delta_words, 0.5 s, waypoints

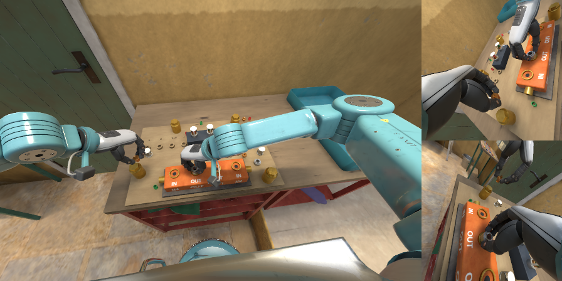R -56 447 235, 0 100 0, -89 0 45, 21, tips 16 28 125, 24 64 126, 6 65 126. L -238 380 238, 0 100 0, -48 -1 -88, 13, tips 15 -32 125, 24 -59 125, 6 -61 126. Base. Head -8 51. Camera 535, 0 78 63, 100 0 0

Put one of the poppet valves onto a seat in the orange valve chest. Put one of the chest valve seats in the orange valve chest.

R right 1 down 2 tipaway 0 open 3t500498500i500501500m500501500 L right 0 tipaway 0 close 13t500494499i500502500m500504499 B499500500 E500500
